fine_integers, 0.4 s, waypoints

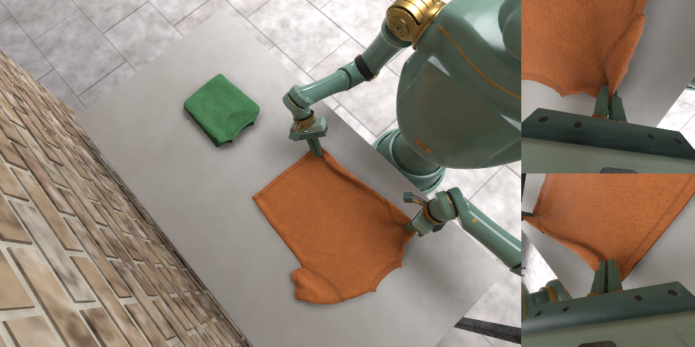R 352 -228 845, 12 62 -77, 64 -64 -42, 3. L 316 149 844, 21 -3 -98, -98 -5 -21, 4. Base. Camera 729 3 1979, -16 -26 -95, -74 67 -6
35160,-22797,84520,-23722,-8153,-4418,299,31565,14850,84418,-21747,20768,-2649,395,0,0,0

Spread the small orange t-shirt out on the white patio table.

31059,-22817,83328,-23644,-8141,-3626,502,27172,14830,83014,-21841,21084,-1650,139,26,0,1
